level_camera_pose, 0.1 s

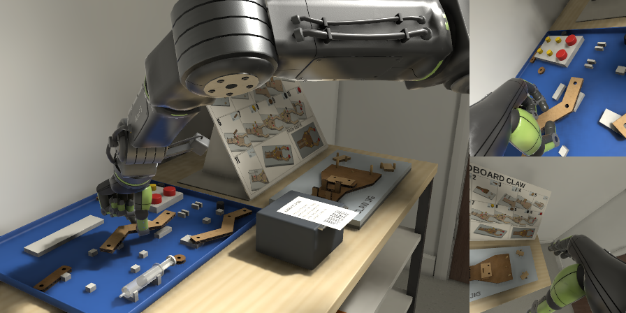R 329 90 1028, 0 100 0, -29 0 96, 96, tips 15 -12 123, 21 106 124, 4 106 125, -13 107 122, -28 104 102. L -169 421 811, 0 100 1, 48 0 -88, 9, tips 18 -30 107, 18 -62 108, 7 -45 65, -10 -41 58, -21 -42 52. Base. Camera 450, 0 33 94, 100 0 0
R582522507500600500471500596096t500500500i500500500m500500500r500500500l500500500 L458605453500600501548500412009t500500500i500500500m500500500r500500500l500500500 B500500500

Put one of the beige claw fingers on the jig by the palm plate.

L458602453500600501548500412000t500495497i501507497r500499499
